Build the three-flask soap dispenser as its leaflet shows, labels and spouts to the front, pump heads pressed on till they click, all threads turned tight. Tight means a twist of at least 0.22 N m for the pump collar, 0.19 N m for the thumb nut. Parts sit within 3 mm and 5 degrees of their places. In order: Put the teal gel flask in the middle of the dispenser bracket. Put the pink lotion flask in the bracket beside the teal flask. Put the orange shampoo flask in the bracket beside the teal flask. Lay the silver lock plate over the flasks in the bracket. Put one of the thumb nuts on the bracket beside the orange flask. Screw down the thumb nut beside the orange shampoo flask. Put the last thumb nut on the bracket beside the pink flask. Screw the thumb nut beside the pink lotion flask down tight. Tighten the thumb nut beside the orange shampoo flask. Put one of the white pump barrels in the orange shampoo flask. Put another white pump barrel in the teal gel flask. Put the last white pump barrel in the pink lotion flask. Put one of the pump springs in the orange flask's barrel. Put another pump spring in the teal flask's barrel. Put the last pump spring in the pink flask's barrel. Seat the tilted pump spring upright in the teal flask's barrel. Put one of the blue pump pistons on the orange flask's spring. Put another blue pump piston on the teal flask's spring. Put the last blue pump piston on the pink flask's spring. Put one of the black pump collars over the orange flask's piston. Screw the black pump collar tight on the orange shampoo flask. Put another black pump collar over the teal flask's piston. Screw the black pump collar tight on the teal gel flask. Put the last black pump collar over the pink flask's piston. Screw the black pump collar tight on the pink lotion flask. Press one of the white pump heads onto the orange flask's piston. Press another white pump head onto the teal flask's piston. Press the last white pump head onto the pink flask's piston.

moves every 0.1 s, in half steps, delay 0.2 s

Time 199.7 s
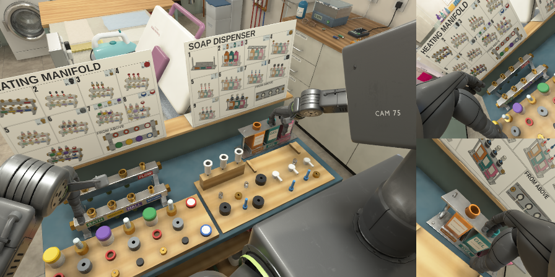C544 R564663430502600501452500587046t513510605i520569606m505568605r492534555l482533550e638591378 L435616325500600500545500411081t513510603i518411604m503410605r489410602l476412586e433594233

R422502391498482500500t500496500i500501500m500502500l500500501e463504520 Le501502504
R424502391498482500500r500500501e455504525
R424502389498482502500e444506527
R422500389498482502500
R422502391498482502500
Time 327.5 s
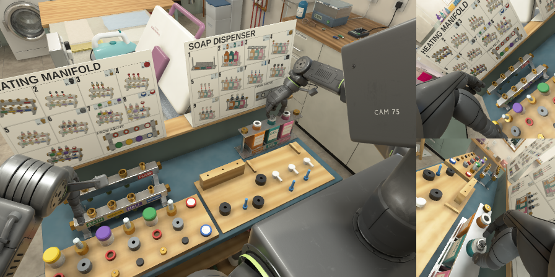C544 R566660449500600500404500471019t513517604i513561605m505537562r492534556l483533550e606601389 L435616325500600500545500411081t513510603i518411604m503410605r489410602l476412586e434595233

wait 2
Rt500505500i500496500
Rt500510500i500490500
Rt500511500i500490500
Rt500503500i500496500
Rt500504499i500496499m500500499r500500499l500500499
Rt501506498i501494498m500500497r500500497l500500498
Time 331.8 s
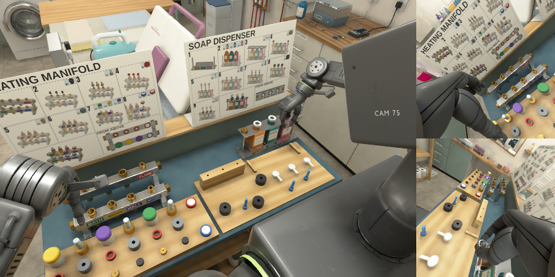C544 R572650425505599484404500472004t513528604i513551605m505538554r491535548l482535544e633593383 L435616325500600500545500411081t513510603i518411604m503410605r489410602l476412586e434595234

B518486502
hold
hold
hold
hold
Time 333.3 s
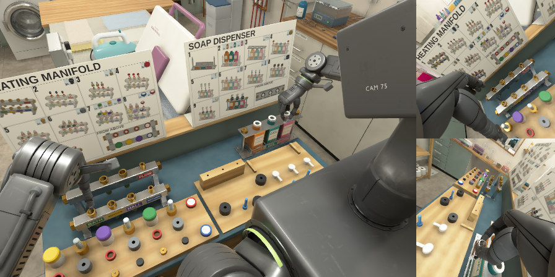C544 R573650434505599484404500472004t513528604i513551605m505538554r491535548l482535544e634593391 L437616334500600500545500411081t513510603i518411604m503410605r489410602l476412586e436595242

R471518559
R463524571
R464524564e388520532
R472520551e394502523
R485508531e427490512
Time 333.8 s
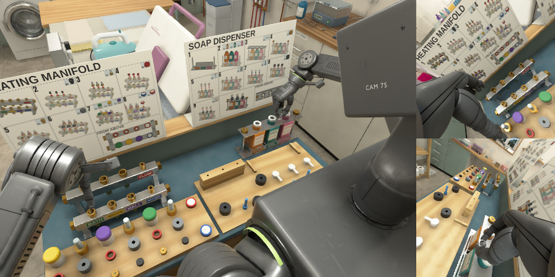C544 R568654445504599483404499471004t513528604i513551605m505538554r491535548l482535544e617597398 L437616334500600500545500411081t513510603i518411604m503410605r489410602l476412586e436595242

R496498515
hold
hold
R502500498502500500500
hold
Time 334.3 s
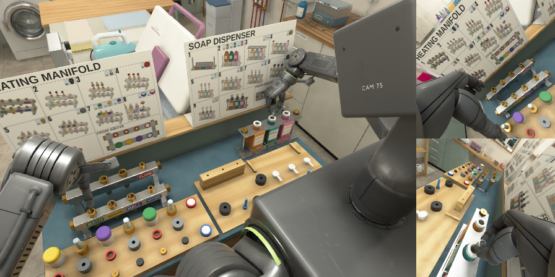C544 R565656451504599484404500472004t513528604i513551605m505538554r491535548l482535544e609596399 L437616334500600500545500411081t513510603i518411604m503410605r489410602l476412586e436595242

R502498498
hold
hold
R501502496
R501508494
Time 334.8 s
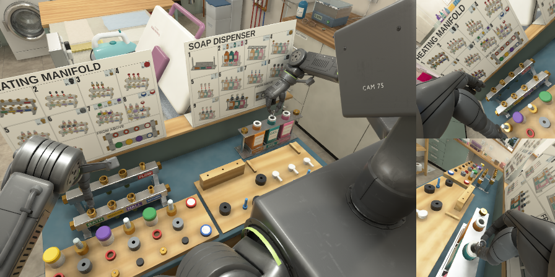C544 R565656451505599485404500472004t513528604i513551605m505538554r491535548l482535544e609595399 L437616334500600500545500411081t513510603i518411604m503410605r489410602l476412586e436595242

R501512494
R501512496
R502512498
R502512498
R502512498
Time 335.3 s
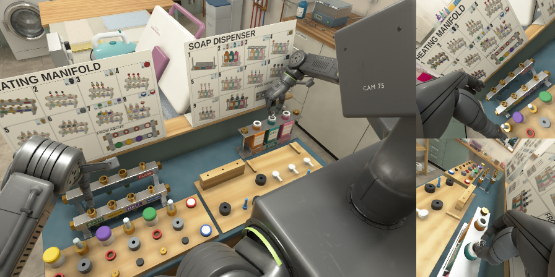C544 R565658450505599485404500471004t513528604i513551605m505538554r491535548l482535544e609597399 L437616334500600500545500411081t513510603i518411604m503410605r489410602l476412586e436595242

R502510498
R502508498
hold
hold
hold
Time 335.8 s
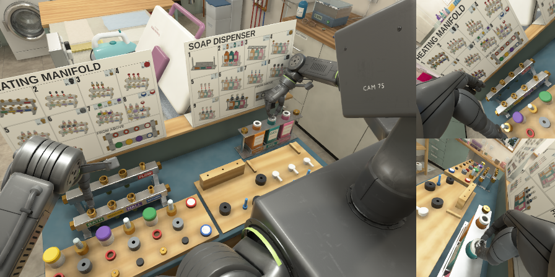C544 R565660450505599485404500471004t513528604i513551604m505538554r491535548l482535544e608598399 L437616334500600500545500411081t513510603i518411604m503410605r489410602l476412586e436595242

hold
hold
Rt500502500i500498500
Rt500499500i500501500
Ri500501500
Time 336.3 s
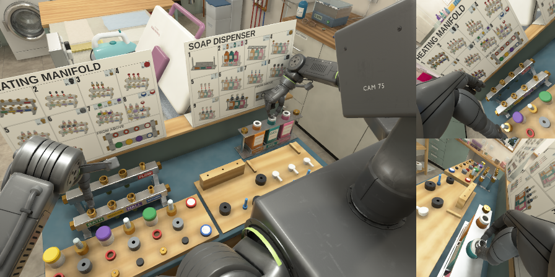C544 R565660450505599485404500472004t513528604i513551604m505538554r491535548l482535544e608598399 L437616334500600500545500411081t513510603i518411604m503410605r489410602l476412586e436595242

Rt500498500i500502500
Rt500497500i500503500
Rt500496500i500504500
Rt500495500i500504500m500499502r500500501l500499502
Ri499504500m500500505l500498503
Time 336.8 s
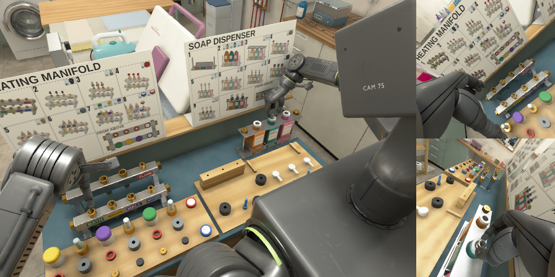C544 R565660450505599485404500471007t513525604i513553605m505538554r491535548l482535544e608598399 L437616334500600500545500411081t513510603i518411604m503410605r489410602l476412586e436595242

Rt500497501m500500505r500499505l500499502
Ri499502501m500500505l501498503
R501484496500504500500m500500502
R499466492502512500500t500499500m500500502r500500502l501499502
R494464475504522497500r500500502
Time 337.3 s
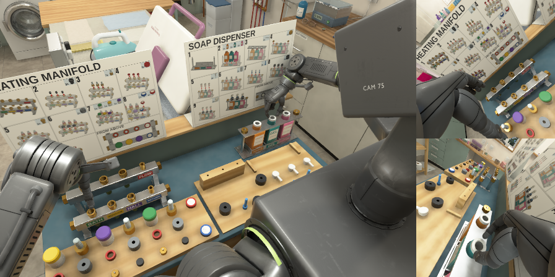C544 R565660450505599485404500472016t512520604i512559605m506537559r491534552l482533547e608598399 L437616334500600500545500411081t513510603i518411604m503410605r489410602l476412586e436595242

R486476452504534497500l500500501
R476496427504542497500m500500501
R468512410504546499500r500500501l500501501
R462524403506546501500
R462530399506546501500m500500501
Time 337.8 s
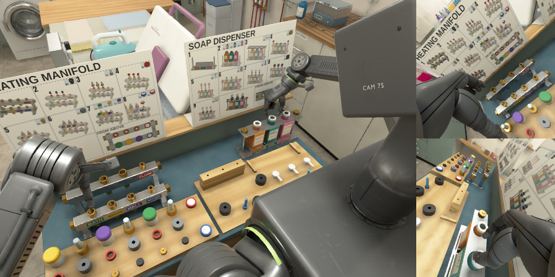C544 R563656444505599486401503490017t512519604i512559606m506537561r491534555l482532549e623591396 L437616334500600500545500411081t513510603i518411604m503410605r489410602l476412586e436595242

R462530399504546499500e539480480
R461530397504546499500e526488486
R461530397504546499500e513506494
R461532395504546501500e514536496
R459530397504546501500e502550500 Le500498500
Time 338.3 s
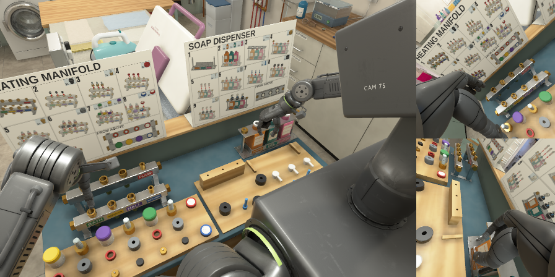C544 R554662423502599490403505525017t512519604i512559606m506537562r491534555l482533550e635586391 L437616334500600500545500411081t513510603i518411604m503410605r489410602l476412586e436595242

R462530401506548501500
R461528405508548501500
R461528405508548501500
R458528403506548501500
R460528403506548501500e407560527
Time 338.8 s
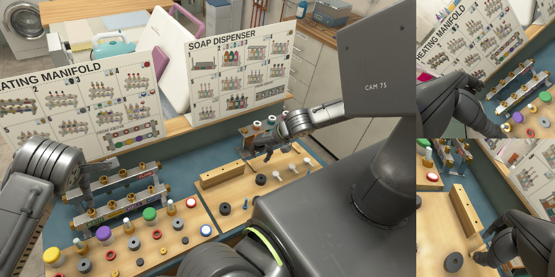C544 R546670400501600493418504557017t512519604i512559606m506537562r491534555l482533550e634595391 L437616334500600500545500411081t513510603i518411604m503410605r489410602l476412586e436595242

R464528411506544499500
R469524418504538499500e392544519
R467522422502532500500e343470531
R476518435502528500500e303406525
R485516454506524497500e297376510
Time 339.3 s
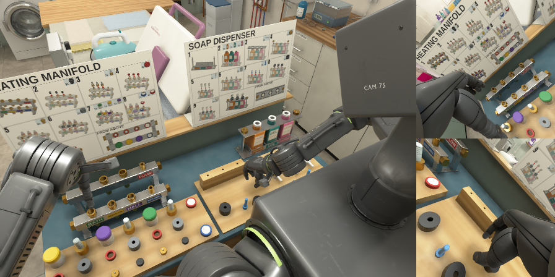C544 R537676380499600498442502581017t512519604i512559606m506537562r491534555l482533550e616609396 L437616334500600500545500411081t513510603i518411604m503410605r489410602l476412586e436595242

R494508477505518495500e355410491
R500502490e421450488
Re473480494
hold
hold
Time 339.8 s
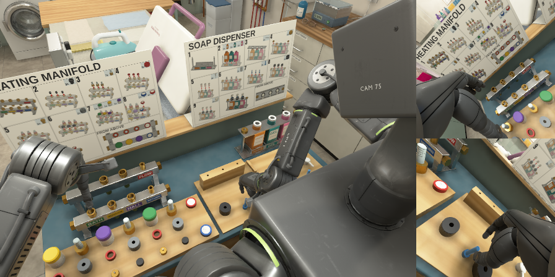C544 R532679370500600500456500590017t512519604i512559606m506537562r491534555l482533550e581591398 L436616334500600500545500411081t513510603i518411604m503410605r489410602l476412586e436595242

R502500500
hold
R502506498t500505500i500494500
R504518497i500493500
R506532497t501505500i501493500
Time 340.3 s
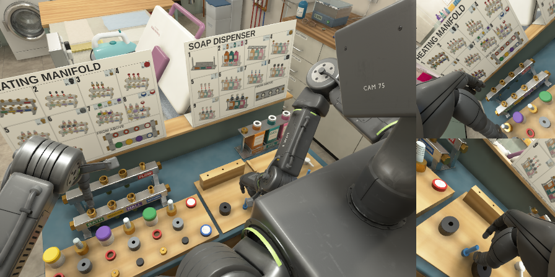C544 R533679370500600500456500590017t512519604i512559606m506537562r491534555l482533550e581591398 L437616334500600500545500411081t513510603i518411604m503410605r489410602l476412586e436595242

R506540497t500504500i501493500
R504538497t500504500i501494500
R502528498t500504500
R502516498t500505500
Rt500505500
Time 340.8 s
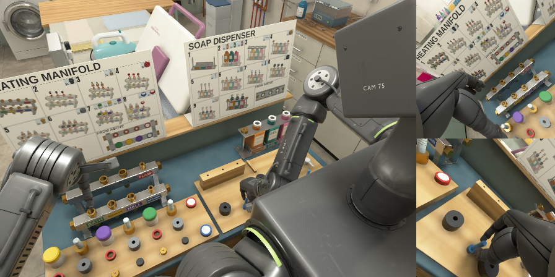C544 R533686370500600500456500590005t513526605i513549606m506537562r491534555l482533550e580597398 L437616334500600500545500411081t513510603i518411604m503410605r489410602l476412586e436595242

Rt500502499i500495498
R504500499t500502499i501493498m500500498r500500498l500500499
Rt500504499i501492498m500500497l500500498
Ri501494499r500500497
R503492504m500500497l501501498e503486504
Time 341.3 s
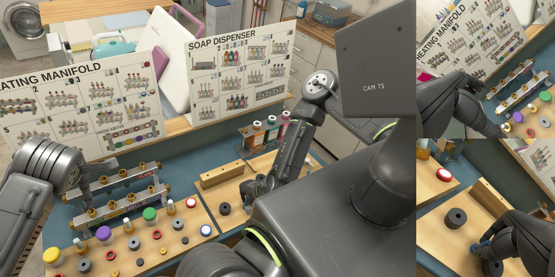C544 R533688370500600500456500590001t512528604i514546605m506537561r491534554l482533549e580599397 L437616334500600500545500411081t513510603i518411604m503410605r489410602l476412586e436595242

R507472517t501505498r500500498e513466506
R512454541i501495498e532442511
R520442574t501503499i501496499e563424512
R526438599t501504499e593420512
R528438615t501506499i501495499e623446507
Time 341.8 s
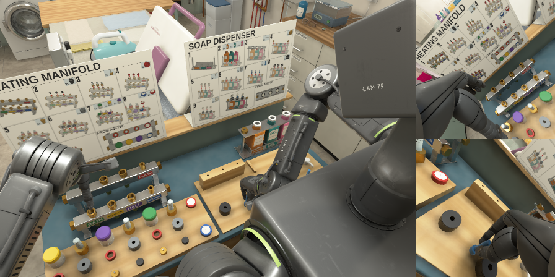C544 R534684373500600500456500590000t512528604i514545606m506537558r492534552l482534547e582594398 L437616334500600500545500411081t513510603i518411604m503410605r489410602l476412586e436595242

R529438619i500495498e640472500
R529438621t500504499e636494491
R531440621t500503499i500496498e623508483
R531440621i501497499m500500501e608514479
R531440621t501505499i501496499r500500501e586510478
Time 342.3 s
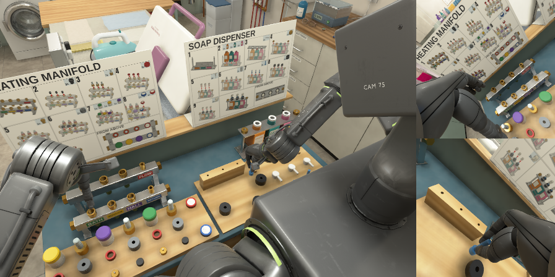C544 R540669400501600499456501590000t513529605i514546606m506537558r492534552l482534547e613584398 L437616334500600500545500411081t513510603i518411604m503410605r489410602l476412586e436595242

R531438621t501506498i501494498r500501500
R531440619m500500499
R529440619r500500499l500500499
R525452607r500500499
R521474584m500500499
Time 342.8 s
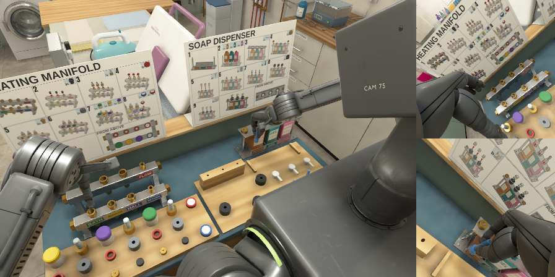C544 R546658424500600499455501590000t513529604i514546606m506537558r492535552l482534547e625583395 L437616334500600500545500411081t513510603i518411604m503410605r489410602l476412586e436595242

R515496554
R509504529
hold
hold
hold
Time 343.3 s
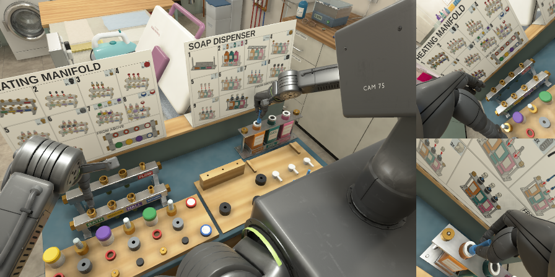C544 R550652441500600499456501590000t513529604i514546606m506537557r492535551l482534546e626582394 L437616334500600500545500411081t513510603i518411604m503410605r489410602l476412586e436595242

R497500496507500503500
R495504497509498505500
R495506497
R497506496504500501500e492502503
R500508498e492500503
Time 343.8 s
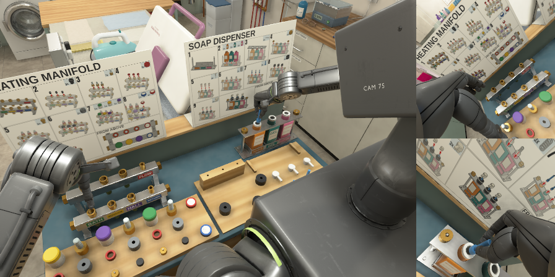C544 R549653442499600502455497589000t513529604i514546606m506537557r492535551l482534546e627582394 L437616334500600500545500411081t513510603i518411604m503410605r489410602l476412586e436595242

R502510498e492502503
R502516498e494506503
R502520498e494508503
R502522498
R502522498
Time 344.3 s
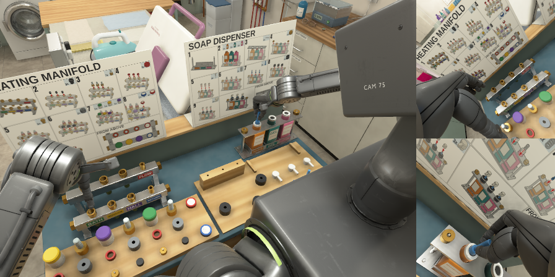C544 R548655442499600504455496589000t513529604i514546606m506537557r492535551l482534546e626583395 L437616334500600500545500411081t513510603i518411604m503410605r489410602l476412586e436595242

R502516500
R502510500
hold
hold
hold
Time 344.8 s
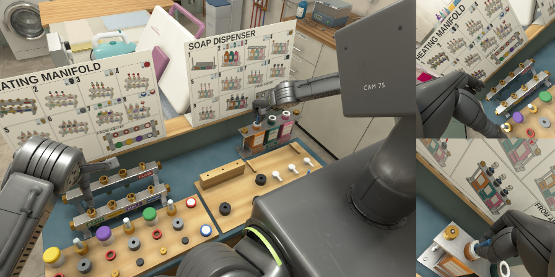C544 R548660442499600504455496589000t513529604i514546606m506537557r492535551l482534546e625585395 L437616334500600500545500411081t513510603i518411604m503410605r489410602l476412586e436595242

Rt501504499i501496499
Rt500501500i500499500
Rt500499500i500501500
Rt500499500
Rt500498500i500502500
Rt500497500i500502500
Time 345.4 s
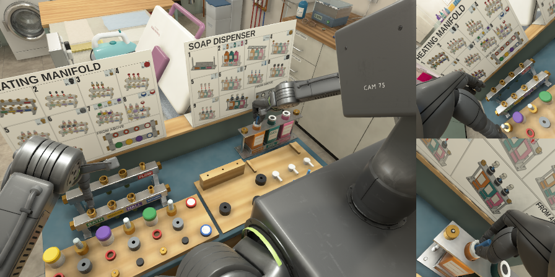C544 R548660442499600504455496589001t513528604i514547606m506537557r492535551l482534546e625585395 L437616334500600500545500411081t513510603i518411604m503410605r489410602l476412586e436595242

Rt500494500i499507500m500500501r500500501l500500501
Rt500491500i499512499m500500503r500500502
Rt500494500m500500502r500499503l500500502
Rt500497500m500500502
Rm500500502r500500502
